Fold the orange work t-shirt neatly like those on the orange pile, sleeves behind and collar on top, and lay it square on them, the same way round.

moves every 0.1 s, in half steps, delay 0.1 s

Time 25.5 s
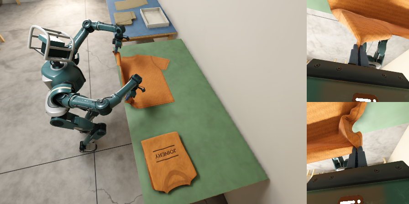C552 R459762454459591489526500404004e435713402 L425737569469595492526500404003e372694596

hold
hold
R498500500 L496500500 B501500499
R494500498 L494500500 B502500499
R492500498 L492500498 B504500499
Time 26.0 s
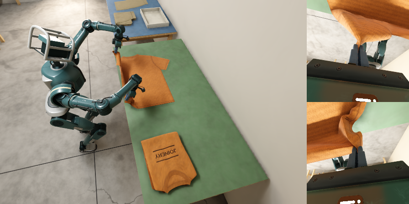C552 R459762454459591489526500404004e435713402 L425737569470595492526500404003e372694596

R492500498 L490500499 B505500499
R490500499 L488500499 B506500499
R488500499 L484500497 B507500498
R486500499500498500500 L482498497500498500500 B508500498
R484500497 L480498497 B509501498
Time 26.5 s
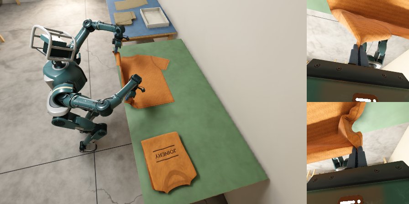C552 R459762454459591489526500403004e437713400 L425737568470595492526500403003e373694598

R482500497 L478500497 B510501498
R480500497e493492488 L476500497 B511501497
R478500497 L474500495 B512500497
R476500497500498502500 L472500496500498500500 B513500497
R476500497 L470500496 B514500497
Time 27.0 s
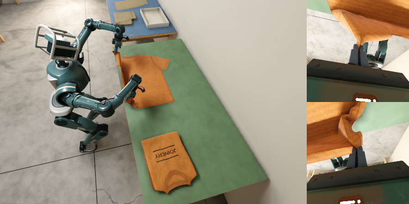C552 R459762454459591489526500403004e440712398 L425737568470595492526500403003e374694603

R476500495500498500500 L470498496 B514501496
R472500496 L468498496500498500500 B514501496
R472500496 L466500496 B515501496
R472500498500498500500 L464500496e472498510 B516501496
R472500498 L466500496500498502500 B516501496
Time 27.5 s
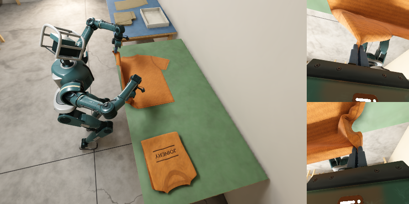C552 R459762454459591489526500403004e444712395 L425737568471595492526500403003e377696608

R470498496 L464498494 B517500496
R470500496500498502500 L464500494500498500500 B517500496
R470500496 L462500494 B517501496
R470500496 L462500496500498500500 B517501496
R468500496500498500500 L462498496 B517501496
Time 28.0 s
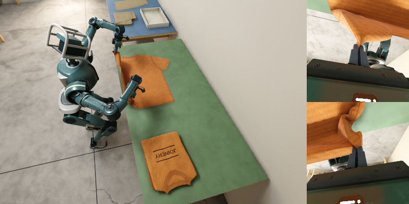C552 R459762454459591489526500403004e449713393 L425737568470595492526500403003e380697613

R470500496e491494488 L464498494 B517501496
R470500496500498500500e491494490 L464500494500498502500 B516501496
R470500496e491496490 L464500496 B516500496
R470500496500498500500 L466500496500498500500 B516500496
R472500496 L466498494 B516501496
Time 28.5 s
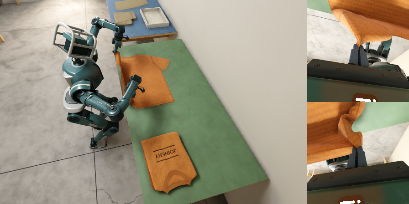C552 R458762454459591489526500403004e454712390 L425737568470595491526500403003e384699618

R474500497 L466500496 B516501496
R474500497500498500500 L468500496500498500500 B515501496
R474500495 L470500496 B514500497
R476500495 L472500496 B513500497
R478500497 L472500496 B512500497
